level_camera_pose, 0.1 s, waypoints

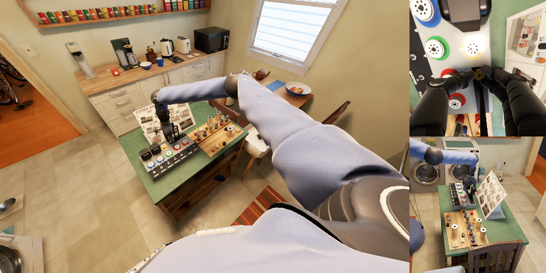R -247 789 640, 0 100 -1, -51 1 86, 10, tips 0 -17 176, 15 15 178, -15 16 177. Base. Head -17 49. Camera 1716, 1 76 65, 100 -1 0
R438697410500600499449501586010t500500500i500500500m500500500 B500500500 E500500

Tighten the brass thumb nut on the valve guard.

R438697410500600499449501586030t500491501i500512500m500509501 E501500
